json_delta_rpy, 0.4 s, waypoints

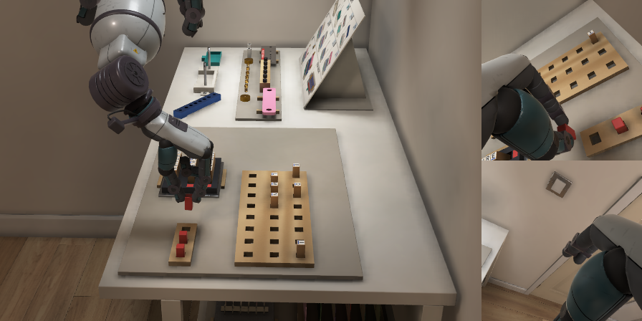R 669 -183 523, 0 0 -100, 100 0 0, 119, tips 21 -14 152, 30 130 154, 6 130 155. L 631 125 87, 1 1 -100, -97 -25 -1, 0, tips 21 -43 153, 24 -73 155, 9 -54 82. Camera 984 -1036 768, -19 87 -45, 98 21 -1

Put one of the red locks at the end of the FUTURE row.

{"right": {"position": {"x": 0.1, "y": 1.1, "z": -0.9}, "rotation": {"roll": -0.1, "pitch": 0.0, "yaw": 0.0}, "index": {"index_x": 0.0, "index_y": -0.1, "index_z": 0.0}, "middle": {"middle_x": 0.0, "middle_y": -0.1, "middle_z": 0.0}}, "left": {"position": {"x": 2.3, "y": 92.8, "z": -0.3}, "rotation": {"roll": 0.1, "pitch": 0.1, "yaw": 1.4}, "thumb": {"thumb_x": 1.0, "thumb_y": -9.7, "thumb_z": -2.8}, "index": {"index_x": 1.0, "index_y": 9.8, "index_z": -3.0}, "middle": {"middle_x": 0.0, "middle_y": -0.5, "middle_z": -2.4}}}
